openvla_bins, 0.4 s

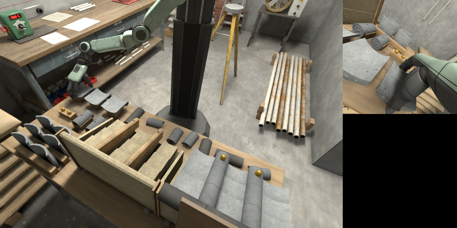R -556 -143 1134, -7 74 66, -46 57 -68, 115, tips 19 -13 147, 30 125 149, 8 126 150, -13 48 80. Base. Camera 788, 3 -69 -72

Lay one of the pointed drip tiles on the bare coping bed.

128 129 129 128 128 128 238 128 132 129 128 121 128 128 124 128 128 128 128 128 128 128
